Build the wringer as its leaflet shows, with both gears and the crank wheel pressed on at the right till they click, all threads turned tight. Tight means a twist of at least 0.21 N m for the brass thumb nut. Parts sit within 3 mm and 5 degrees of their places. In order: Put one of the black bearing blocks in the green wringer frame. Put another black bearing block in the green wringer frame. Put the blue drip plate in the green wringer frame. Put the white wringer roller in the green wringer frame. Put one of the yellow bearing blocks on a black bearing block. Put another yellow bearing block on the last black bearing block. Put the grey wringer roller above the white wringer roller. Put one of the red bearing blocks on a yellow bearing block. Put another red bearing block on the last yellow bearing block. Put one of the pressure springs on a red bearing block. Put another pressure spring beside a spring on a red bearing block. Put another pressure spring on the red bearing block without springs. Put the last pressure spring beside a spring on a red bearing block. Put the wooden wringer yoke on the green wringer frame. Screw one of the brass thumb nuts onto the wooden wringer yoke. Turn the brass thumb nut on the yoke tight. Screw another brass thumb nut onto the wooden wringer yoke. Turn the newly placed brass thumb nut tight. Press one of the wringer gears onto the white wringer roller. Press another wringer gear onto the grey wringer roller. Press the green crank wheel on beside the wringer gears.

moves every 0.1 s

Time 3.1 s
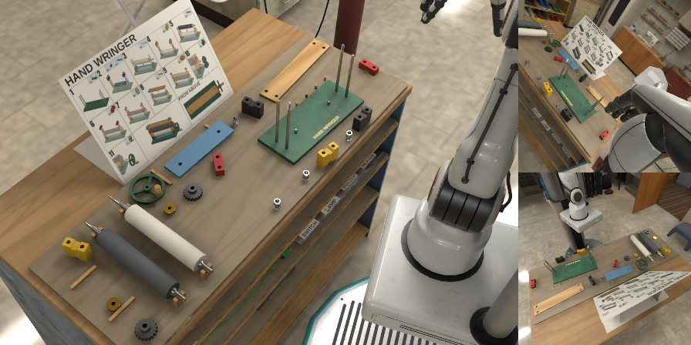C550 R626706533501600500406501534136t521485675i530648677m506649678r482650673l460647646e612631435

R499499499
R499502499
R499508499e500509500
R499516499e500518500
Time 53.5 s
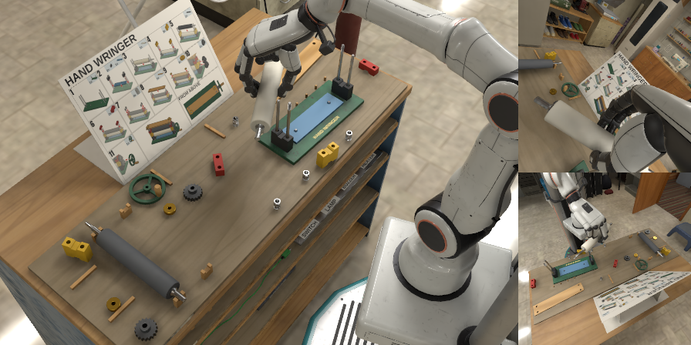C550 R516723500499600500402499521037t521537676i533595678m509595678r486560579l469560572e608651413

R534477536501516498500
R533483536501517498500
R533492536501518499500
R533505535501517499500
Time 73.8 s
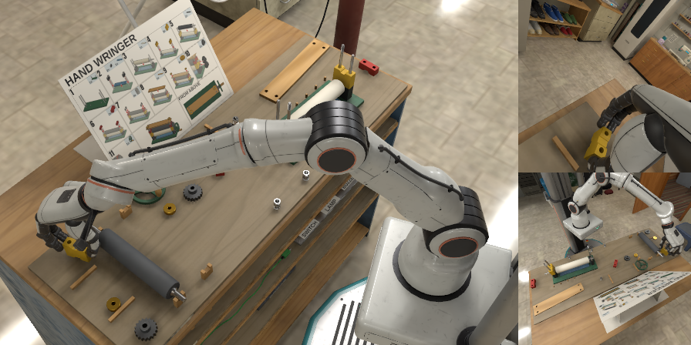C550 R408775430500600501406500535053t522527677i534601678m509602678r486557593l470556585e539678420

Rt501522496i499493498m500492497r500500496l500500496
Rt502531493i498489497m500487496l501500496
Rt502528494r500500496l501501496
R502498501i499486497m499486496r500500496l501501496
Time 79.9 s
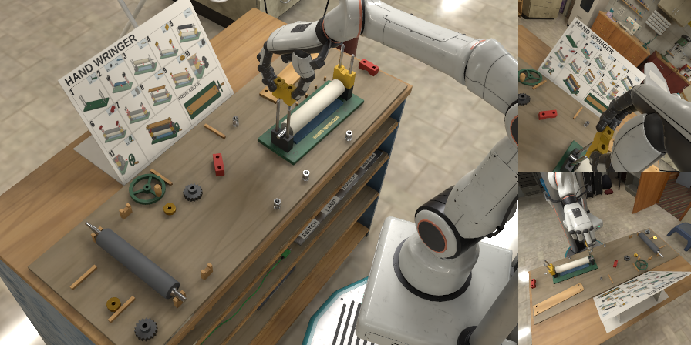C550 R524730506497600503420496560042t521535676i533592677m508605678r486561579l469559572e614652405

R502507500
R501507500
R500507500
R500507500t499521495m500478492
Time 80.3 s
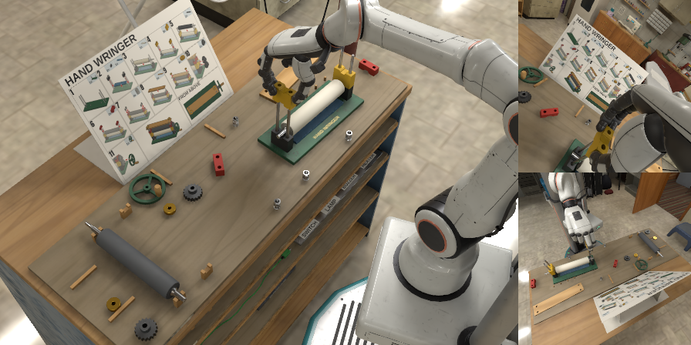C550 R525733506497600502420497560042t521535676i533592677m508605678r486561579l469559572e613652405

R500507500
R500506500
R501503500
hold
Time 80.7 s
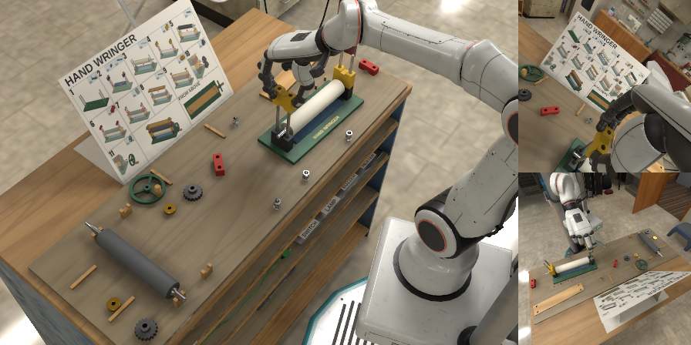C550 R525736506497600502420497560042t521535676i533592677m509605678r486561579l469559572e613652406

hold
hold
R500512499
R500525499
R500536500
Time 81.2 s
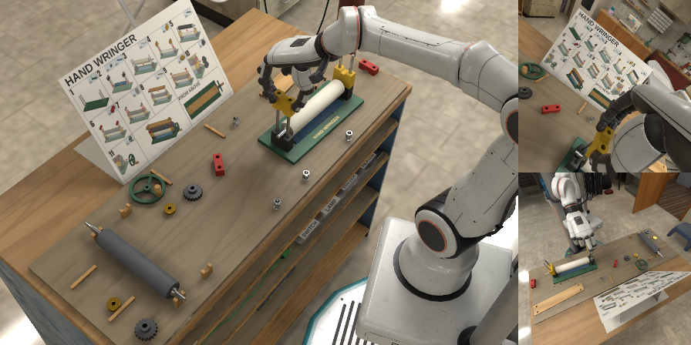C550 R524741506497600502420497560042t521535676i533592677m509605678r486561579l469559572e612652407

R500540500501500499500
R500538499
R500531499t499517496i500501500m500483494
R501521500t500506499m500494499
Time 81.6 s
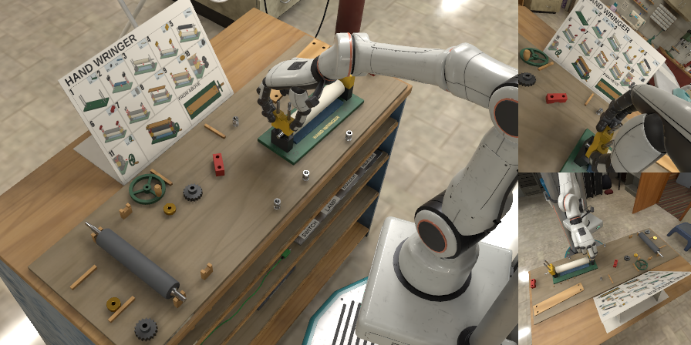C550 R524757506498600502420497560043t521534676i533592677m509605678r486561579l469559572e609651412

R501512500t500499500m500501500
Rt500499500i500501500m500501500
R500501499t500498500i500502500m500501500
Rt500498500i500503500m500501500
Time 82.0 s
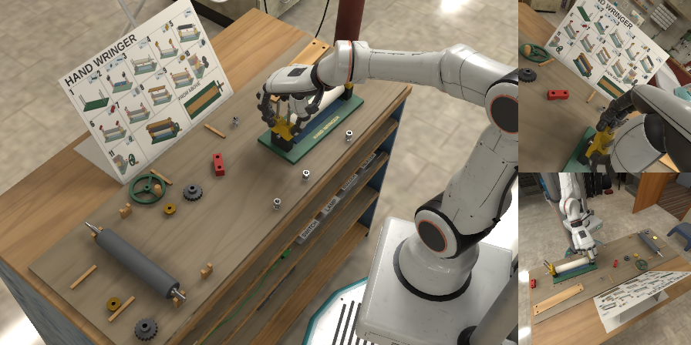C550 R524760506498600503420497560046t521532676i533593677m508607678r486561579l469559572e608651413

Rt500494500i500509501m500505500r500499502l500499502
Rt500491500i500514501m500509499
Ri500513501m500506500r500497508l501497507
Rt500496500m500501499r500498506l501498504
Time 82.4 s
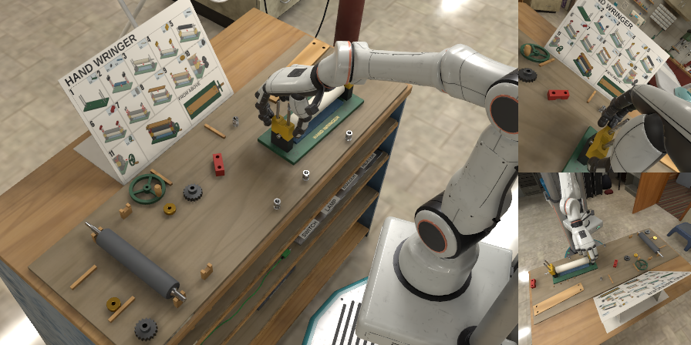C550 R524760506498600503420497560065t521524676i533606678m508615678r486559583l469558575e608651413

R500497500m500496500l501498508
R500486500m500495500r500500503
R500473500r500500503l501499506
R500459500r500500503l501500503
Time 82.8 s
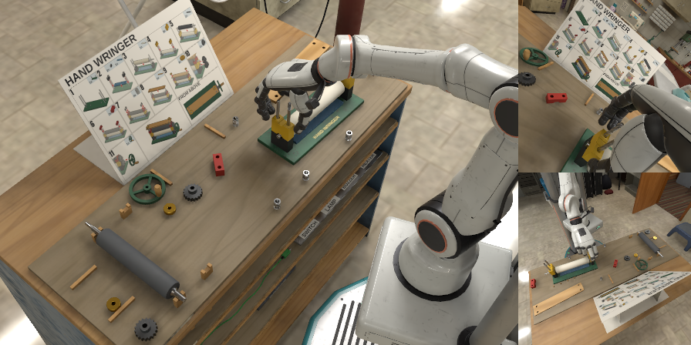C550 R524754506498600503420497560065t521523676i533609678m508610678r486558589l469556583e610651411

R498453498500499500500t500502501i500497500m501498500r500499505
R488458489500494500500t501503501i500498500
R478472478499488499500t501515498i500493499m500493498r499500500l500500498
R471491471499485499500t500503500i500498500m500497500r500500501l500500501
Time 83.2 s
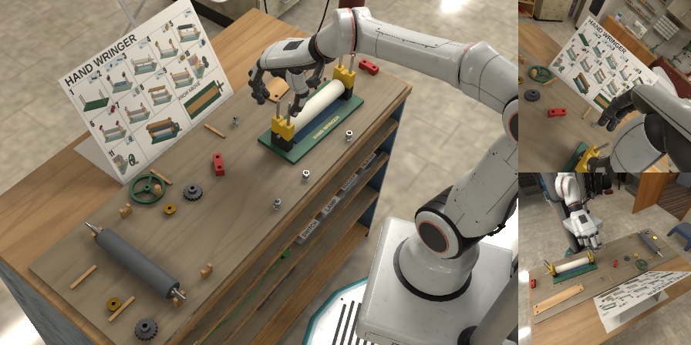C550 R519737501498600503415497552057t522528677i533606678m509607678r486557593l470556584e613652407

R467504467499483499500t500510498i500494499m500494499r500500499l500500499
R465511465499482500500t500495501i500502500m500501501r500500502l501500501
R465512465499482501500r500500501
R467512466499482501500
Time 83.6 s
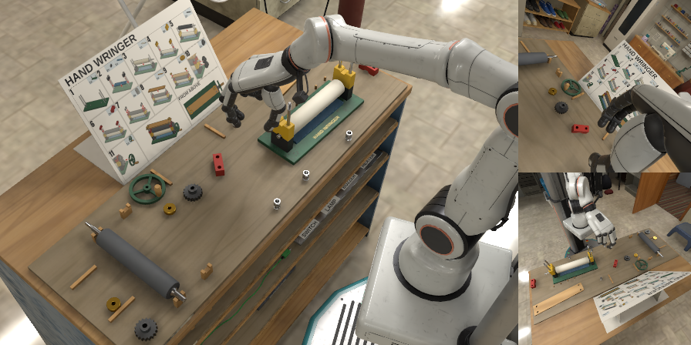C550 R506740489499600503405498532050t522532676i533603677m509604677r486557593l470556584e611651412

R466512466499482500500
R466511466499483501500
R466511465498482501500
R466511466498482501500
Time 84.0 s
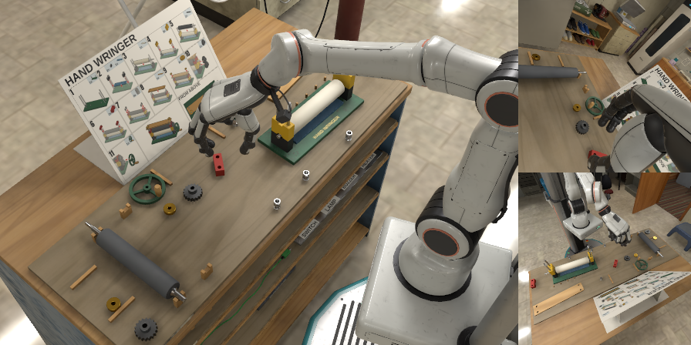C550 R491745474500600503400500505055t522528677i533605678m509605678r486557594l470556584e604650419

R466512466499483501500
R466512466499483501500
R467511466499483501500
R466511465498482501500
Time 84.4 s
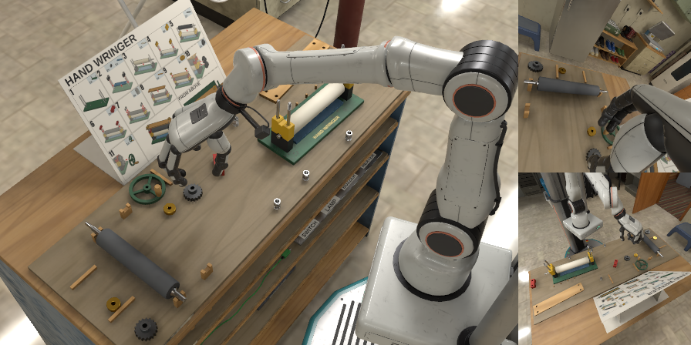C550 R474750458500600502403501476056t522528677i533605678m509605678r486557594l470556584e592652425

R466511465498482501500
R467512466499482501500
R467512466499483501500
R466511466498483501500
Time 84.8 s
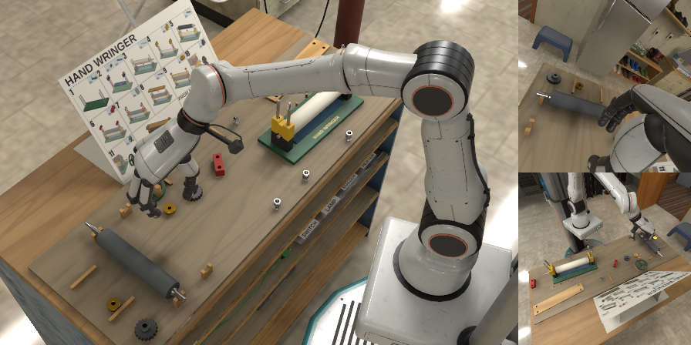C550 R459755443501600502413502450056t522528677i533605678m509605678r486557594l470556584e576656429

R467511466498483501500
R468511466499483501500
R468511466499483501500
R473509472499486501500
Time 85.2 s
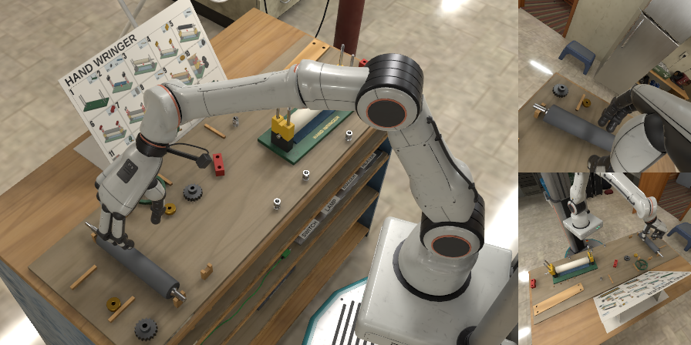C550 R444760429501600502429502429056t522528677i533605678m509605678r486557594l470556584e559664430

R481507480499490501500
R491503489499495501500
R498501497499498501500
hold
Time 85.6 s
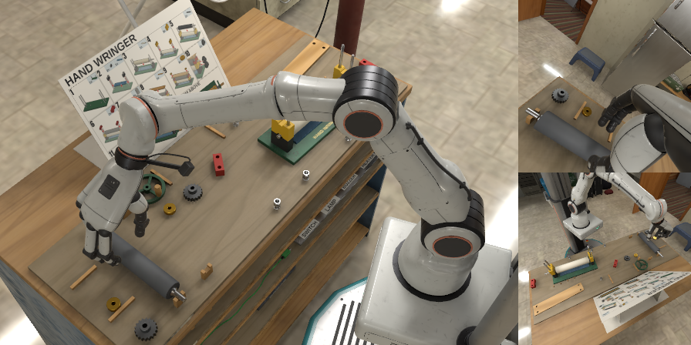C550 R438762423501600502436502423056t522528677i533605678m509605678r486557594l470556584e552668430

hold
R503508499
R505517497499500501500
R506522496
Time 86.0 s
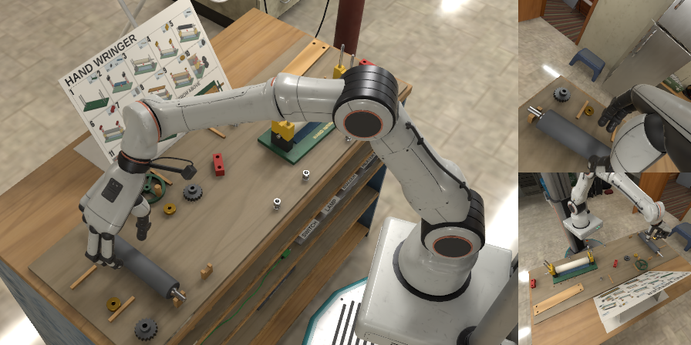C550 R439766422500600500437501423056t522528677i533605678m509605678r486557594l470556584e552668430

R506521497
R505517498
R503513499t500503500i500499500m500497500
R502511500t500505500i500497500m500495500
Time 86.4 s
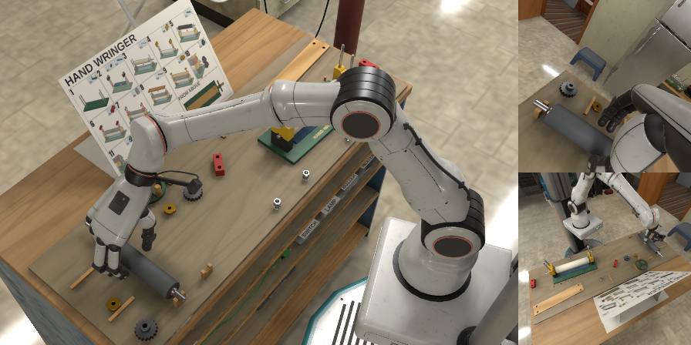C550 R441774421500600500437500423055t522529677i533605678m509605678r486557594l470556584e551669430

R501510501t500505500m500495500
R501505501t500504500i500497501m500495500
Rt500504500i500497500m500495500
Ri500496500m500495500
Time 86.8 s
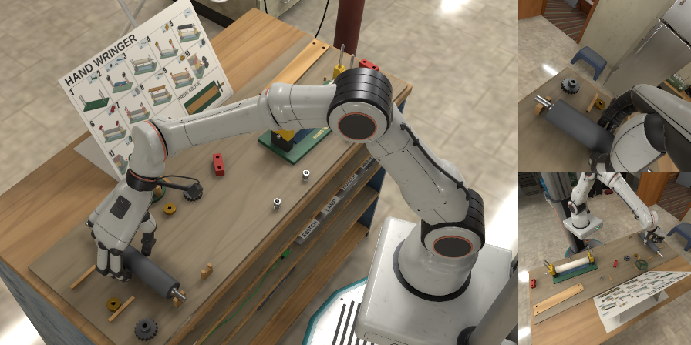C550 R441777421500600500437500423044t522534677i533602678m509598678r486557594l470556584e550670430

R501499500t499504500i500495500m500499500
Rt499499500
Ri500496500m500501500
Rt500502500i501500500m500499500
Rt501515497i500494499m500493498r500500498l500500499
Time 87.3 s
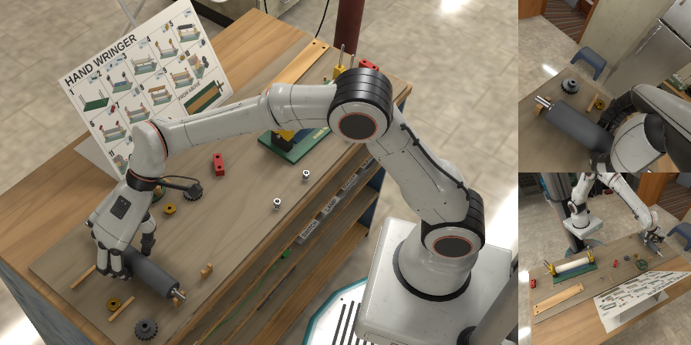C550 R441777421500600500437500423041t521535677i534597678m509598678r486557594l470556584e550670430

Rt502528493i499488497m499487496r500500496l500500496
Rt503536488i498483495m499483493r500500496l501500496
Rr500500496l501501496
R501498500i498483495m500483494r500500496l501501496
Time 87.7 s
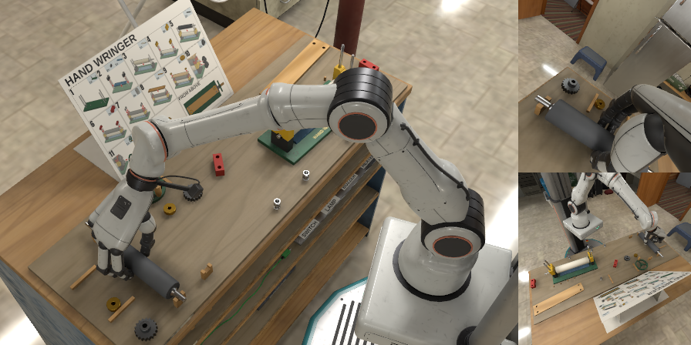C550 R441777421500600500437500423037t521537676i534596678m509596678r486557590l470556580e550670430

Rr500500496
Rr500501496l500501497
R502495500r500501496l500501497
R502489500
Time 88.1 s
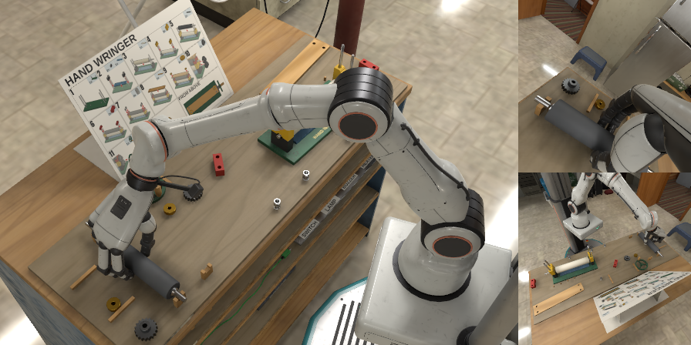C550 R441777421500600500437500423037t522538676i534596678m509596678r486557584l470558576e550670430

R501477501t503534489r499501496l500501497
R502464502500501500500
R509457510500504500500
R519461521500508500500r500502498l500501499
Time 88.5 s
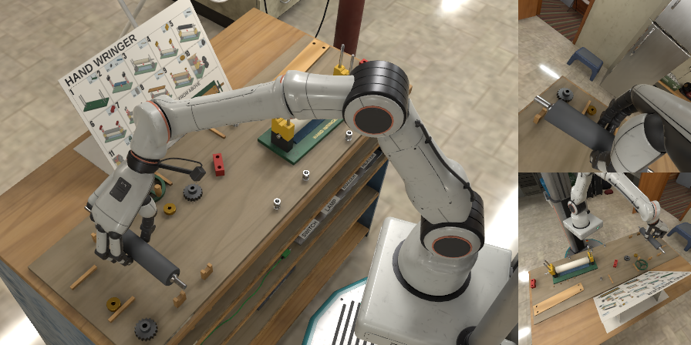C550 R444762424499600500433500426037t522538676i534596678m510596678r486558581l469559573e556665429

R528469530500512500500
R533475534500514499500
R535477537500515499500r499502499
R534479537500515499500
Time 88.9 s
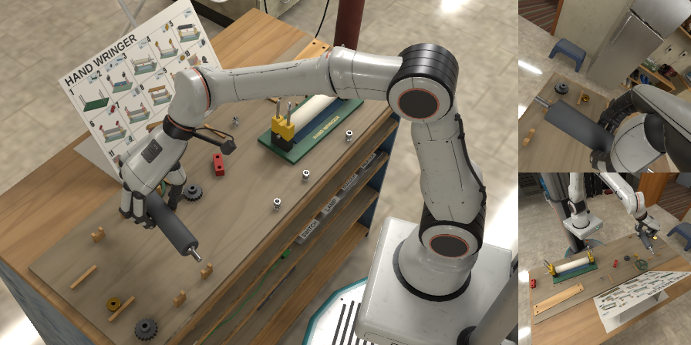C550 R458752439499600500418499442037t521538676i534596678m510596678r486560579l469560573e573657429

R534479536500515499500
R534479536501515499500
R534479536501514499500
R535479537501515499500
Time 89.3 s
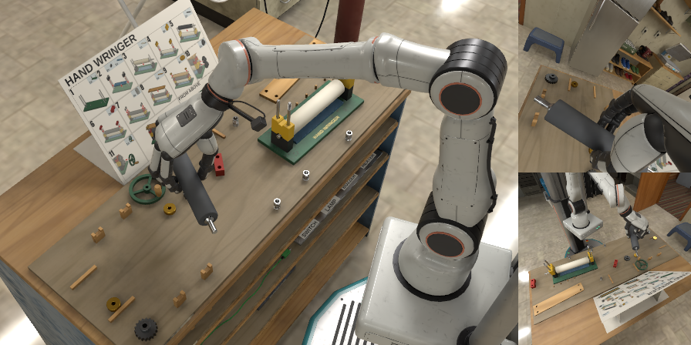C550 R473744455498600500407499462037t522538676i534596678m510596678r485561579l469560572e589652426

R535479537501515498500
R535479536500514498500
R534479536500514499500
R534479537501515499500
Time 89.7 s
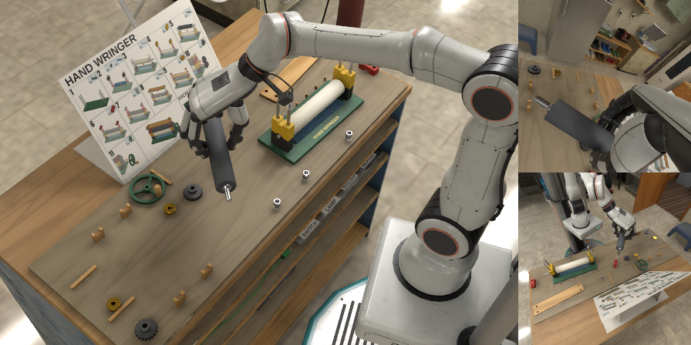C550 R486737468498600499402498481037t522538676i534596678m510596678r485561579l469560572e601651421

R534478537501515498500
R534478537501515498500
R535478537501515498500
R535479537501515499500
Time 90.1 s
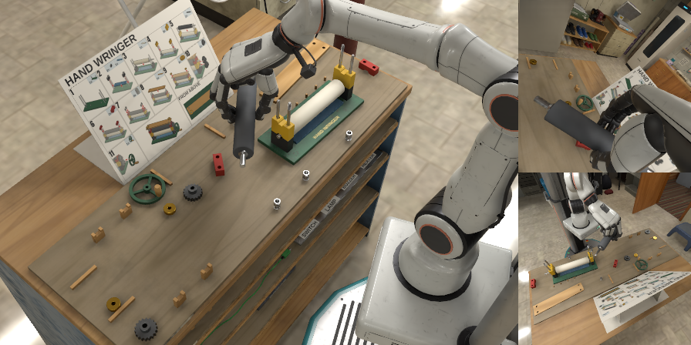C550 R504727486499600500400499508037t522538676i534596678m510596678r485561579l469560572e608651415

R533479537501515499500
R533479537501515498500
R534478537501515498500
R534479537501515499500
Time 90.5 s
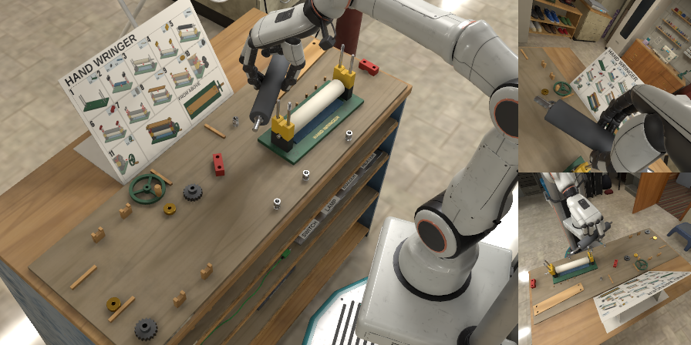C550 R519719502499600500405499531037t522538676i534596678m510596678r485561579l469560572e609651411

R535484538501515499500
R535492538500516498500
R535503538501516498500
R533514537501515499500
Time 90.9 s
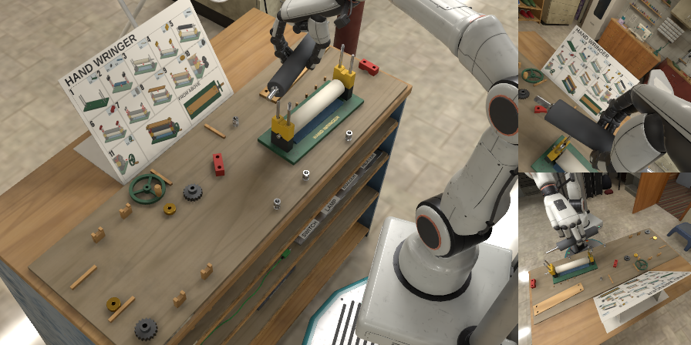C550 R532717516499600500413499550037t522538676i534596678m510596678r485561579l469560572e608651411

R531525534501513499500
R528531531501512499500
R524536525501511499500
R516538517501507499500
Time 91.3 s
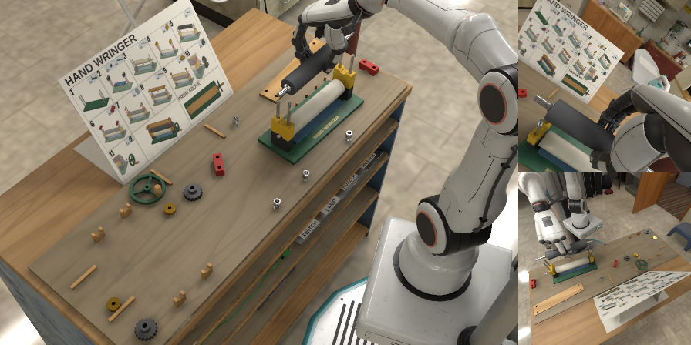C550 R546733530499600499425500566037t522538676i534596678m510596678r485561579l469560572e605651415

R508541509501504499500
R503542504
R501536500
R500528499
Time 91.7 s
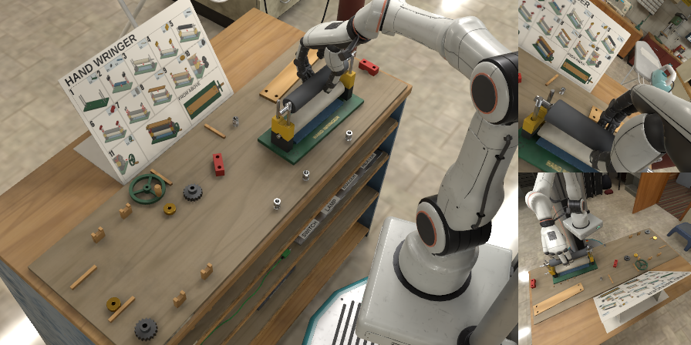C550 R547750532500600499426500568037t521538676i534596678m510596678r485561579l469560572e604650420

R500516499
R500506500
hold
hold
Rt504534489i497483495m499482493
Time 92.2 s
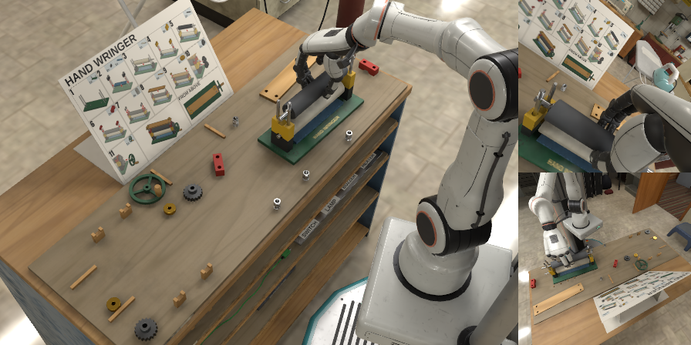C550 R547754532500600500426500568037t522538676i534596678m510596678r485561579l469560572e603650422

hold
hold
R499497498
hold
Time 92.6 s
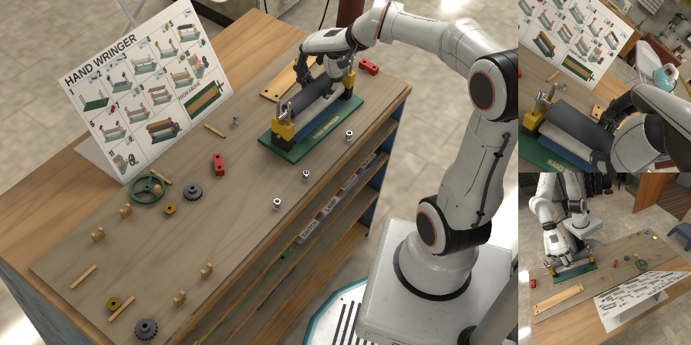C550 R547754532500600500426500568037t522537676i533596678m509596678r485561579l469560572e603650422

hold
R500498500
hold
hold
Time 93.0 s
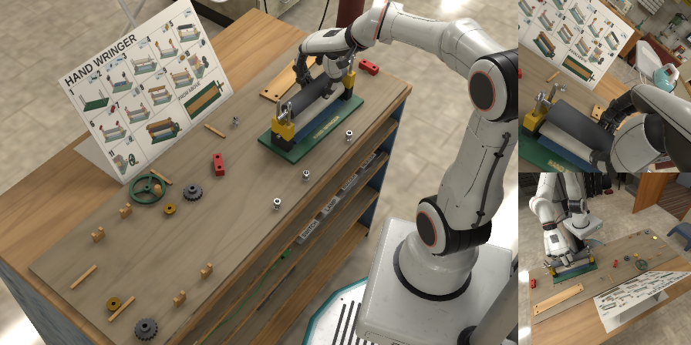C550 R547754532500600500426500568037t522537676i533596678m509596678r485561579l469560572e603650422

R501500500
R501503500500499501500
R501505500
R501505500
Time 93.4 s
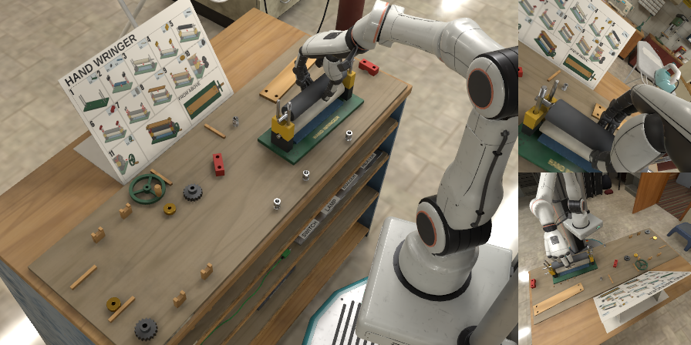C550 R547756532500600500426500567037t522537676i533596678m509596678r485561579l469560572e603651423

R501505499
R501504499
R500501499
hold
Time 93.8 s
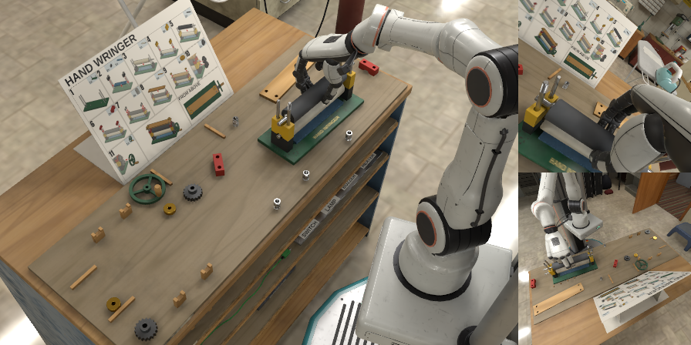C550 R547758532499600500426499567037t522537676i533596678m509596678r485561579l469560572e602651424

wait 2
R500499500t501518496i499491498m499491497
R500499499t500499500i500499500m500499500
Ri500501500m500501500
R501497499t500499500i500502500m500502500
R501486499t500499500i500502500m500502500
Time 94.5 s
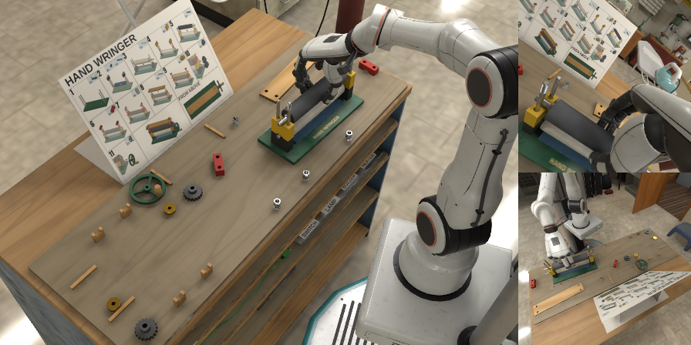C550 R547758532499600500426499567042t522535677i533598678m509598678r485561579l469560572e603651424

R500473500t500498500i500502500m500502500
R501459501t500494500i500506500m500506500r500498505l501497503
R504454503t500498500i500502500m500502500l500498504
R514461515t500494500i500506500m500506500r500498510l501497508
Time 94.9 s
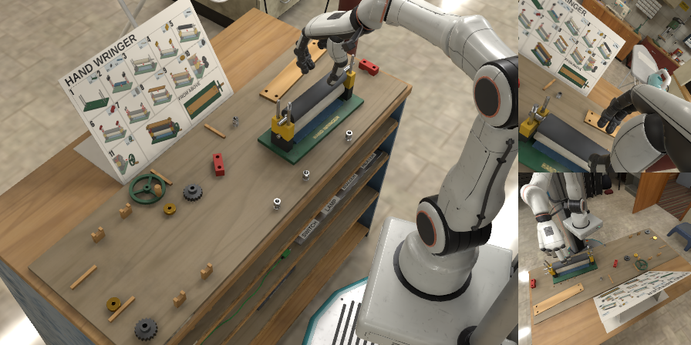C550 R548740533499600501426499567050t522531677i533602678m509602678r485559584l469557576e604650418

R524477529499500499500t500492500i500508500m500508500r500498507l501500505
R531494537r500500505l501500503
R534503540499501500500i500504500r500500503l501500502
R534507540r500500503l500500502
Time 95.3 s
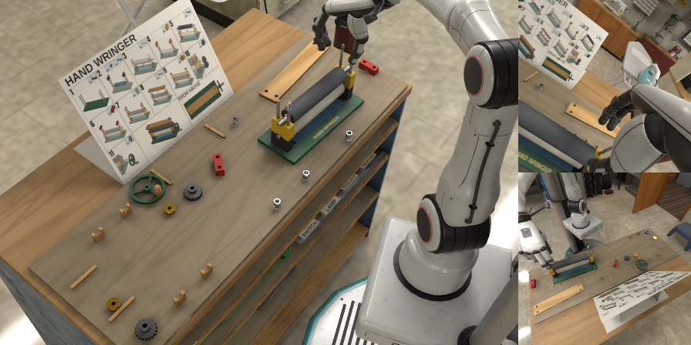C550 R562737549499600499426500568066t522523677i533610678m509610678r486558591l469557581e603651429

R534507540501501499500l500500502
R534507539501501499500r500499502l500500502
R534507539
R534508540501501499500r500500501
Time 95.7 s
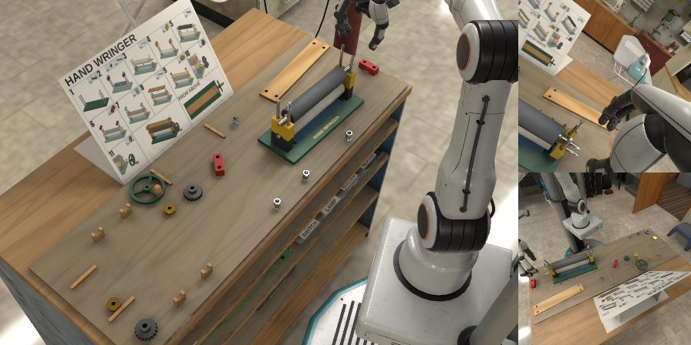C550 R578741567500600499427500568066t522523677i533610678m509610678r486557593l469556583e604655445

R533509539l501499501
R532516536
R528525532501501500500l501499501
R519536522
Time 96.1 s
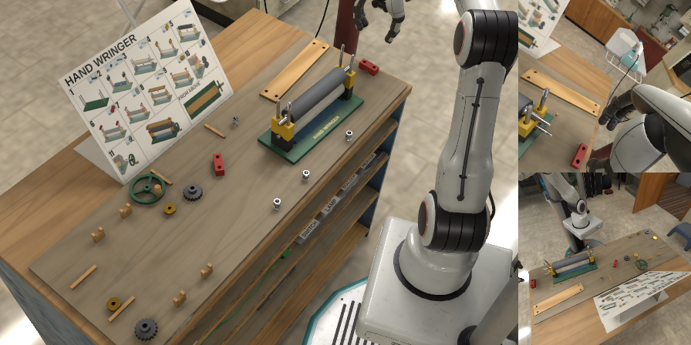C550 R591750582500600499427501569066t522523677i533610678m509610678r486557594l470555584e608662462

R510542512
R503537503
R500527499
R499513498
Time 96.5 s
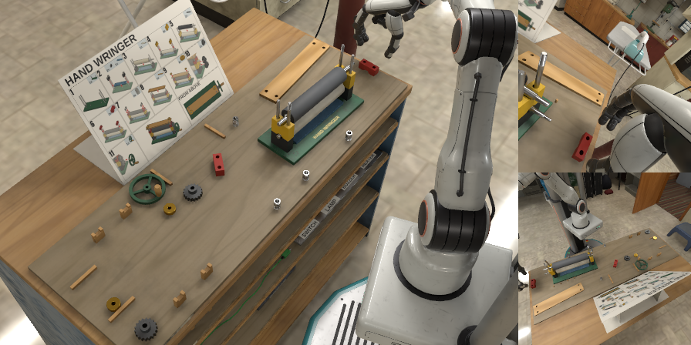C550 R593764584500600499428501569066t522523677i533610678m509610678r486557594l470555585e609666468

hold
R499499499
hold
R499501499
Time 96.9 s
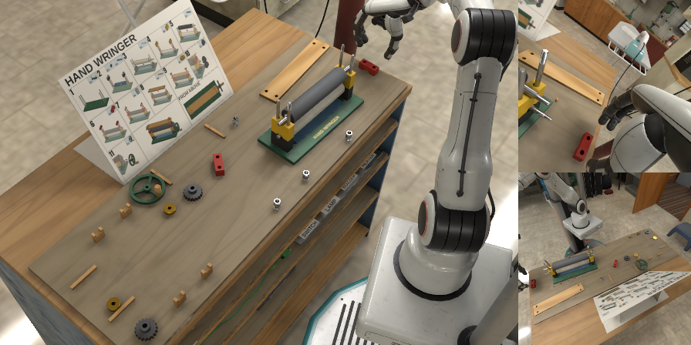C550 R593765584500600500428500569066t522523677i533610678m509610678r486557594l470555585e609666468

R498509497
R496517495
R495521494
R496521495501501499500
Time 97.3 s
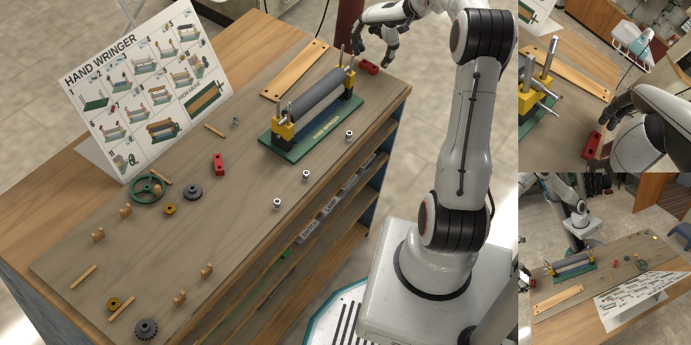C550 R591771583500600500428500569066t522523677i533610678m509610678r486557594l470555585e609666469

R497517497
R498513498500500500500t500503500i500497500m500497500
R500511498t500505500i500495500m500494500
R501510499t500505500i500495500
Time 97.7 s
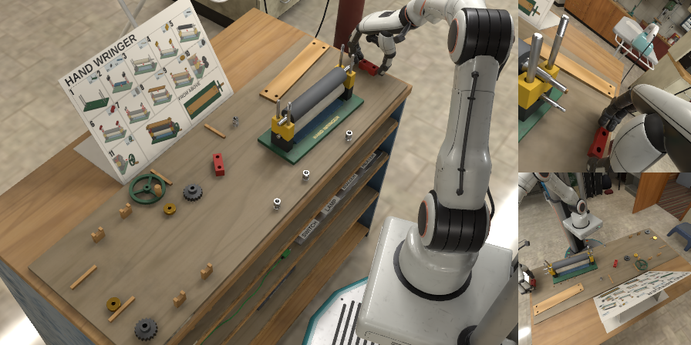C550 R591779582501600500428501569059t522526677i533606678m509606678r486557594l470555585e609667471

R500506499t500505500i500495500m500494500
Rt499504500i500495500m500494500
Rt499504500i500495500m500494500
Rt500501500i500499500m500499500
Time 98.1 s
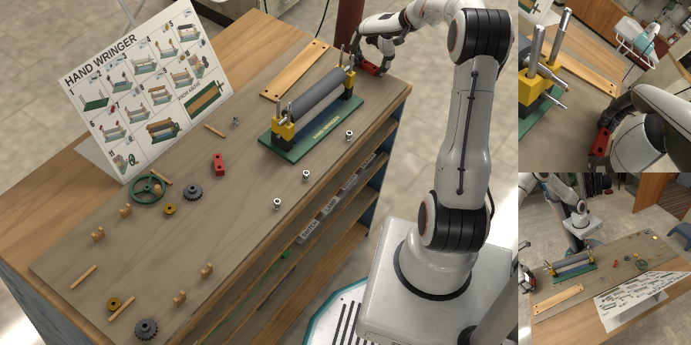C550 R591780582501600500428501569053t521528677i534602678m509602679r486557594l470555585e609668472

Rt501512498i500496499m499495498r500500498l500500498
Rt502522495i499491498m499491496r500500496l501500496
R500498499t502529493i499487497m499487495r500500496
R500493499r500500496l501501496
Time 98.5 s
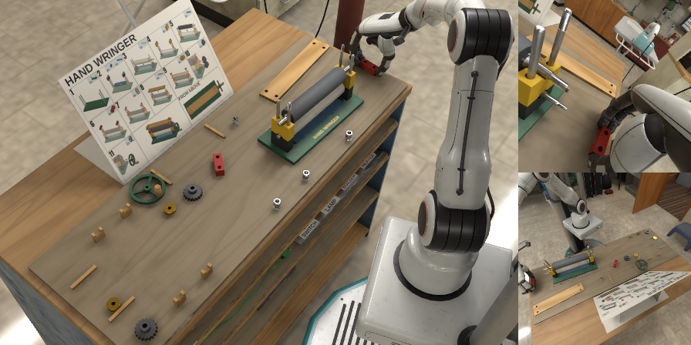C550 R591779582501600500428501569050t522531676i534602678m509602678r486557590l470555581e609668471

R499487498t502528494i498485497m500485496r500500496l501501496
R496478495r500501496
R492471490t502528493i498486497r500501496l500501497
R487465483r500501496l500501497
